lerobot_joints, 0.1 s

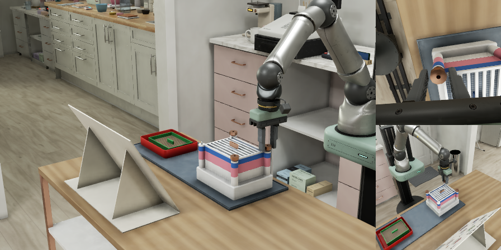R joints 4 31 20 91 -12 60 -67, 585 98 152, 1 0 -100, 100 -6 1, 33. Torso joints 467. Base. Camera 1654 1273 771, -52 -79 -33, -83 56 -2
{"j1.pos": 4.2, "j2.pos": 31.4, "j3.pos": 20.0, "j4.pos": 90.7, "j5.pos": -11.7, "j6.pos": 59.6, "j7.pos": -67.4, "grip.pos": 30, "t1.pos": 467.3, "forward.pos": 0.0, "left.pos": 0.0, "turn_left.pos": 0.0}

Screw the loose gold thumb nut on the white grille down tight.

{"j1.pos": 8.8, "j2.pos": 32.5, "j3.pos": 26.6, "j4.pos": 90.5, "j5.pos": -15.6, "j6.pos": 60.4, "j7.pos": -93.5, "grip.pos": 30, "t1.pos": 467.3, "forward.pos": 0.0, "left.pos": 0.1, "turn_left.pos": 0.0}
